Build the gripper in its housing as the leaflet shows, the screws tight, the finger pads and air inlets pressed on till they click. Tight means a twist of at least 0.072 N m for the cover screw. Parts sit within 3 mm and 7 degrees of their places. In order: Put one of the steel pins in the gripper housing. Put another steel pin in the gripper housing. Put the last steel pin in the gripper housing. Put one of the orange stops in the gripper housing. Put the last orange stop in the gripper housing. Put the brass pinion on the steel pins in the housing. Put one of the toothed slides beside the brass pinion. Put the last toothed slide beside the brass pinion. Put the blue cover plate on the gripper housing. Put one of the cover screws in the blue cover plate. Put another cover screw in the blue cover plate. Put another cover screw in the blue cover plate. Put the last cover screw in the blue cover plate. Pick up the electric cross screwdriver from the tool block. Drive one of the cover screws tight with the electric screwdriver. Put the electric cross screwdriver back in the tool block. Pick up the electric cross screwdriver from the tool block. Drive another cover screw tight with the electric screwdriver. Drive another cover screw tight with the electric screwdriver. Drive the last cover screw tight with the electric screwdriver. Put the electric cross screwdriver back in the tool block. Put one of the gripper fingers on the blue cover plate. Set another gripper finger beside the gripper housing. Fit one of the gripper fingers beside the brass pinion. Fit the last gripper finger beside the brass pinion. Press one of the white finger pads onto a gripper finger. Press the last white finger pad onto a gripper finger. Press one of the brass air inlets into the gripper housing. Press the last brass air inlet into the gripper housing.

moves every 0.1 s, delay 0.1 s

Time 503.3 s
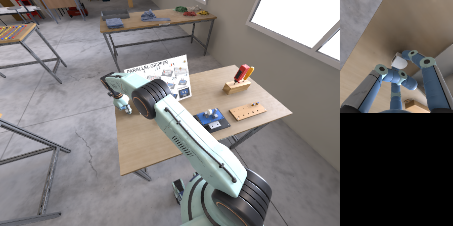C554 R425656368500600500586500551032t500528602i520509650m480509650e486567312

R499498500499500499500
hold
hold
R501493500
R501487500
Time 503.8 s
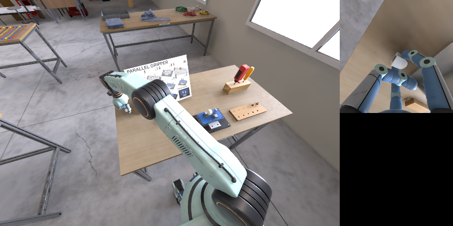C554 R425656368501600499586500551032t500528602i520509650m480509650e485568312

R502487498
R504491493500501500500
R512495484
R521497474500502500500
R529499468500503500500
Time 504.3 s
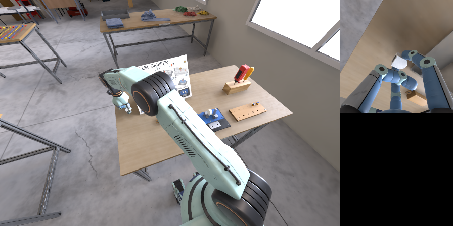C554 R429651363501600500587500550032t500528602i520509650m480509650e488560309

R536500466500503499500
R541500469500503499500
R544499474500503499500
R547499481500503499500
R549500487499503499500
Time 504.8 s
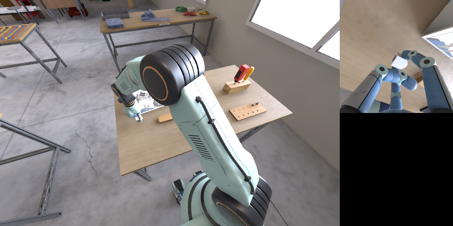C554 R450650347501600501590499545032t500528602i520510650m480509650e500537301

R550500494499503499500
R551500500500504499500
R551500506500503499500
R550500511500503499500
R549500515500503499500
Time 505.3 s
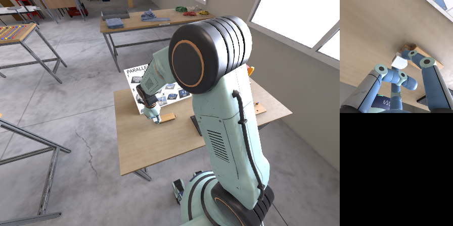C554 R478650346501600500592499539032t500528602i520510650m480509650e515526298

R547500519500502499500
R546500522500502499500
R545500524500503499500
R544500526
R541500527500502499500
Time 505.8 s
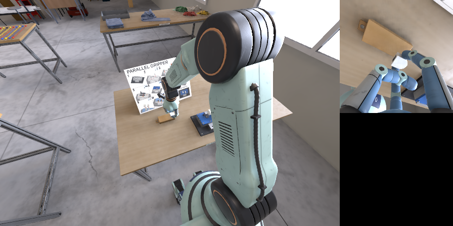C554 R507650358501600500594499534032t500528602i520510650m480509650e528525302

R535500524
R526501519501501499500
R515507511
R506514504
R501516501
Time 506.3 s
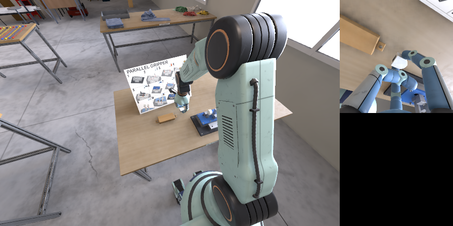C554 R519653366502600500595498532032t500528602i520510650m480509650e532527307

R500514500
R500509500
hold
hold
hold
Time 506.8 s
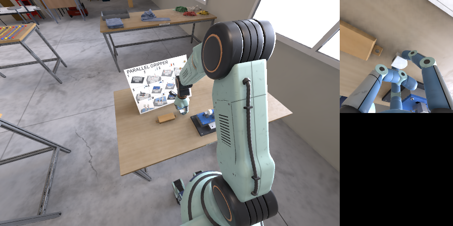C554 R519658367502600501595498532032t500528602i520510650m480509650e531530310

R499503500
R499506500499500500500
R499506500
R500505500
R500505500
R500504500
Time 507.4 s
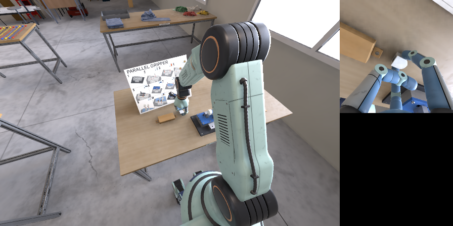C554 R519660366502600500595498532032t500528602i520510650m480509650e531532312

hold
hold
Ri505503500m495503500
Ri504502499m496502499
hold
Ri505503500m495503500
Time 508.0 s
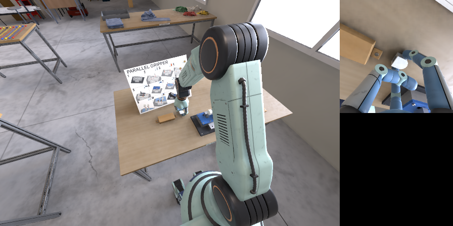C554 R519661366502600500595498532036t500528602i523511649m477511649e531532312

Ri503503499m497503499
Ri503503499m497503499
Ri502503499m498503499
Ri501501499m499502499
hold
Rm501500498
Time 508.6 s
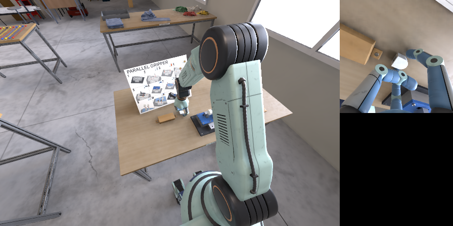C554 R519661367502600500595498532044t500528602i527515648m473515648e531532312

Ri500500499
Rm500500499
R500499500
R500494500
R500489500
